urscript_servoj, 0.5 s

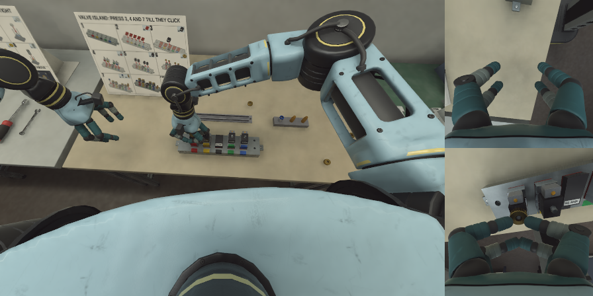R joints 95 1 -107 90 -77 70 14, 362 86 92, -14 5 -99, -34 -94 0, 14, tips 19 -15 108, 19 15 109, -19 6 108, -19 -6 108. L joints 100 87 -101 119 101 -82 31, 388 321 166, 0 -22 -98, -100 2 0, 58, tips 19 37 131, 19 -37 131, -19 -36 131, -19 37 131. Torso joints 716. Base. Camera 111 -4 572, 39 -4 -92, -9 -100 0
servoj([1.6503, 0.0259, -1.8711, 1.5630, -1.3397, 1.2297, 0.2440]) # right
rq_move(224) # right
set_thumb([0.019, -0.015, 0.108]) # right
set_index([0.019, 0.015, 0.109]) # right
set_middle([-0.019, 0.006, 0.108]) # right
set_ring([-0.019, -0.006, 0.108]) # right
servoj([1.7464, 1.5107, -1.7577, 2.0826, 1.7574, -1.4383, 0.5353]) # left
rq_move(123) # left
set_thumb([0.019, 0.037, 0.131]) # left
set_index([0.019, -0.037, 0.131]) # left
set_middle([-0.019, -0.036, 0.131]) # left
set_ring([-0.019, 0.037, 0.131]) # left
set_torso([0.716])
set_base([0.000, 0.000, 0.0000])

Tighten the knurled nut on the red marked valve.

servoj([1.7192, 0.0327, -1.9416, 1.6221, -1.4111, 1.0444, 1.4110]) # right
rq_move(255) # right
set_thumb([0.019, -0.012, 0.107]) # right
set_index([0.019, 0.008, 0.105]) # right
set_middle([-0.019, 0.003, 0.106]) # right
set_ring([-0.019, -0.002, 0.106]) # right
servoj([1.7466, 1.5096, -1.7576, 2.0806, 1.7581, -1.4392, 0.5347]) # left
rq_move(122) # left
set_base([0.000, 0.000, -0.0002])
